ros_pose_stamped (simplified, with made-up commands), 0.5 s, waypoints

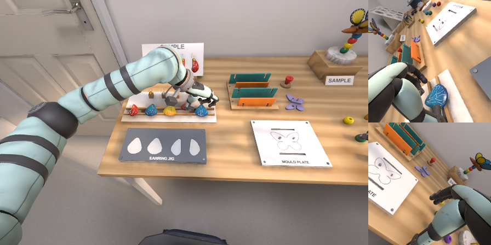R 418 -373 92, 0 0 -100, 100 0 0, 81, tips 13 -10 103, 18 89 104, 3 90 105. L 563 21 34, 0 0 -100, -33 94 0, 31, tips 13 -10 91, 13 -69 91, 5 -36 62. Base. Head 9 38. Camera 223 12 425, 57 12 -81, 14 -99 -4
right_pose: {position: {x: 0.4184, y: -0.3734, z: 0.0920}, orientation: {x: -0.708, y: -0.707, z: -0.001, w: 0.000}}
right_gripper: {position: 0.0806}
right_thumb: {thumb_x: 0.0126, thumb_y: -0.0103, thumb_z: 0.1033}
right_index: {index_x: 0.0178, index_y: 0.0890, index_z: 0.1043}
right_middle: {middle_x: 0.0034, middle_y: 0.0896, middle_z: 0.1053}
left_pose: {position: {x: 0.5628, y: 0.0215, z: 0.0341}, orientation: {x: -0.168, y: 0.986, z: -0.001, w: 0.001}}
left_gripper: {position: 0.0306}
left_thumb: {thumb_x: 0.0126, thumb_y: -0.0097, thumb_z: 0.0908}
left_index: {index_x: 0.0131, index_y: -0.0693, index_z: 0.0913}
left_middle: {middle_x: 0.0054, middle_y: -0.0365, middle_z: 0.0623}
base: {forward: 0.0000, left: 0.0000, turn_left: 0.000}
head: {pan: 0.151, tilt: 0.661}

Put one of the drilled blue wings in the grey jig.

right_pose: {position: {x: 0.4185, y: -0.3734, z: 0.0918}, orientation: {x: -0.708, y: -0.707, z: -0.001, w: 0.000}}
left_pose: {position: {x: 0.5635, y: 0.0216, z: 0.0153}, orientation: {x: -0.172, y: 0.985, z: 0.000, w: 0.000}}
left_gripper: {position: 0.0303}
left_thumb: {thumb_x: 0.0123, thumb_y: -0.0093, thumb_z: 0.0906}
left_index: {index_x: 0.0131, index_y: -0.0694, index_z: 0.0913}
left_middle: {middle_x: 0.0047, middle_y: -0.0365, middle_z: 0.0620}
head: {pan: 0.150, tilt: 0.661}
